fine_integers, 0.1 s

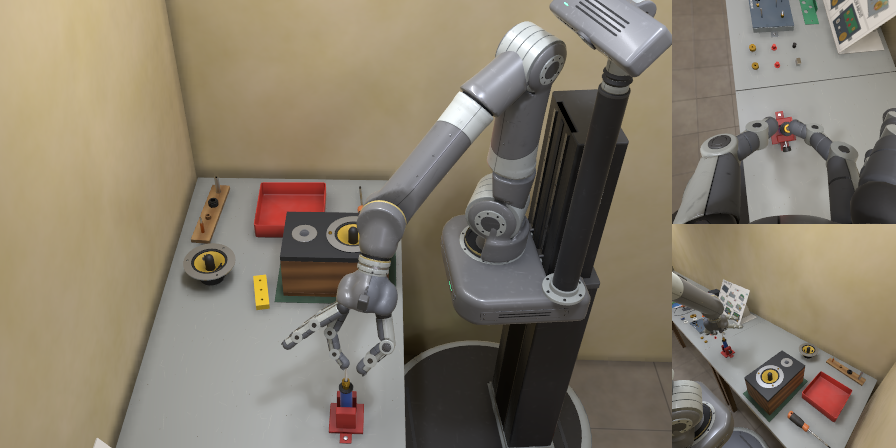R 397 347 188, 24 52 -82, 95 -31 8, 13, tips 0 -20 175, 30 124 157, 0 16 176, -30 124 157. Base. Camera 450 1254 1331, -2 -75 -66, -100 5 -2
39740,34651,18772,-22025,-16400,-7570,1299,0,-1997,17547,3034,12434,15710,0,1631,17579,-3034,12434,15711,0,0,0

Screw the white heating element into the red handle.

39459,34575,18256,-22056,-16367,-7360,1479,0,-2014,17543,3034,12444,15700,0,1831,17879,-3034,12443,15700,6,0,3
